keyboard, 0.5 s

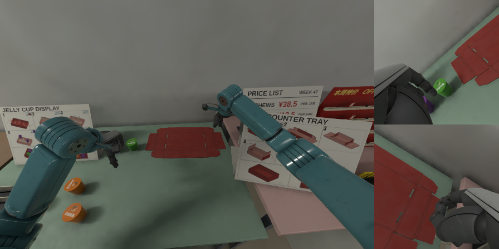R 151 428 461, -7 96 -28, 23 29 93, 0, tips 33 78 94, 29 110 121, 5 40 64. L -257 384 294, 0 100 0, 15 0 -99, 55, tips 15 2 124, 16 -93 125, 6 -44 74. Base. Camera 1387, 0 64 77, 100 0 0

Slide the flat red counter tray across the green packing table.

R> a56 f42 w21 i11 e1 l2 L> x24 thumb 0 -13 -16 index 0 12 -15
